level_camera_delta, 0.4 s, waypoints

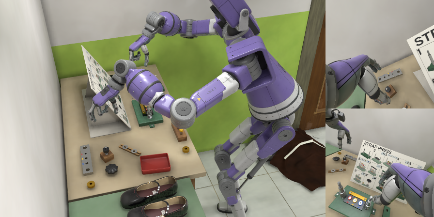R -141 925 1613, 8 96 -28, -97 1 -24, 24, tips 15 20 125, 15 74 126, 6 43 74, -10 40 66. L -270 951 1261, 0 100 0, 90 -1 43, 80, tips 15 2 124, 24 -93 126, 7 -94 125, -10 -40 66. Base. Camera 1155, -2 59 80, 100 3 0

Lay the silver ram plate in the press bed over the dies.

R482506520531500509499t500499500i500500500m500500500r500500500 L426581456500518501482t500489500i500508499m500511500r500500500 B500500500
